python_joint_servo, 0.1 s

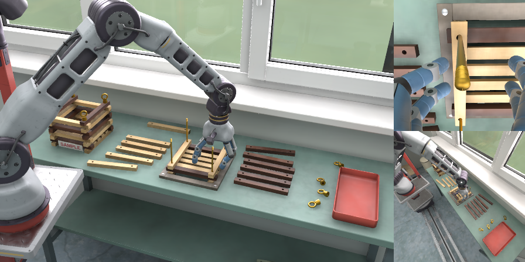R joints -34 42 94 0 44 -136, 816 334 771, 0 1 -100, -98 18 0, 73, tips 19 -20 147, 18 69 147, -18 71 147, -18 -20 146. Torso joints 296. Base. Camera 932 -828 1584, -13 85 -52, 99 16 0
arm.servo_j([-0.585, 0.731, 1.646, 0.007, 0.762, -2.381])
arm.gripper.move(0.073)
arm.move_thumb(0.019, -0.020, 0.147)
arm.move_index(0.018, 0.069, 0.147)
arm.move_middle(-0.018, 0.071, 0.147)
arm.move_ring(-0.018, -0.020, 0.146)
torso.move(0.296)
base.move(0.000, 0.000, 0.000)

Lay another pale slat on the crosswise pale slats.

arm.servo_j([-0.585, 0.668, 1.627, 0.006, 0.845, -2.381])
arm.gripper.move(0.076)
arm.move_index(0.018, 0.072, 0.147)
arm.move_middle(-0.018, 0.072, 0.147)
